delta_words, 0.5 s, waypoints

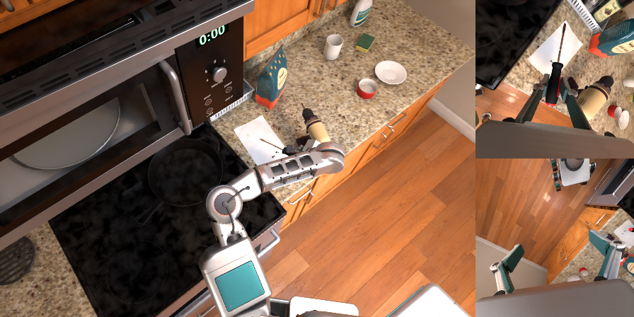R 681 746 311, 0 100 0, -99 0 13, 144. L 194 1085 578, -23 84 49, 48 -34 81, 27. Camera 1276, -1 89 46, 100 1 0

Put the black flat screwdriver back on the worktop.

R right 0 tipaway 0 open 1 L right 4 down 115 away 24 tipnear 11 ccw 4 tipleft 4 close 27
